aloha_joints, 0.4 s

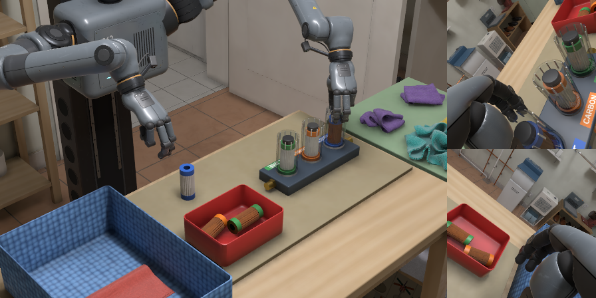R joints 68 87 -47 112 -101 76 -135, 537 -208 1077, 0 0 -100, 100 0 0, 48, tips 17 14 123, 26 79 125, 6 79 125, -13 40 67. L joints 106 94 -115 107 114 -37 -11, 590 348 980, -2 0 -100, -85 53 2, 50, tips 17 -13 124, 26 -79 125, 6 -80 124, -13 -41 58. Torso joints 611. Base. Camera 1739 -1017 1990, -64 54 -54, 65 76 -1
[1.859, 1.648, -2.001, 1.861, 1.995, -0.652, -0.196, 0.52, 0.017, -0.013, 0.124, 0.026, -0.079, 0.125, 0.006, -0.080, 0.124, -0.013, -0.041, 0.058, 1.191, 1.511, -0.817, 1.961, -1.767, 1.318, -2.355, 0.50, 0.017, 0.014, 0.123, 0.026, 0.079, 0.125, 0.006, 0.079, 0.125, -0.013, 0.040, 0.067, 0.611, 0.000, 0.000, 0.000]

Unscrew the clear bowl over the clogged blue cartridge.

[1.900, 1.692, -2.111, 2.064, 1.229, -0.702, 0.939, 0.36, 0.018, -0.033, 0.121, 0.025, -0.068, 0.123, 0.006, -0.070, 0.122, -0.013, -0.042, 0.057, 1.192, 1.512, -0.817, 1.965, -1.768, 1.319, -2.352, 0.50, 0.017, 0.014, 0.123, 0.027, 0.079, 0.125, 0.006, 0.079, 0.125, -0.013, 0.040, 0.066, 0.611, 0.000, 0.000, 0.000]
